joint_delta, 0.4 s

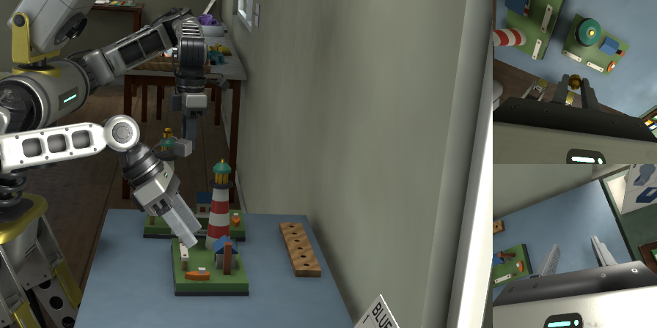R joints 66 87 -59 120 -106 63 31, 461 -369 252, 61 6 -79, 9 -100 0, 60. L joints 121 32 -103 113 -64 83 103, 362 88 287, 0 -1 -100, 45 -89 1, 24. Torso joints 392. Base. Camera 680 -1564 728, -10 96 -28, 99 13 6

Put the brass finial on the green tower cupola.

L477493467360483521515477 B500500500
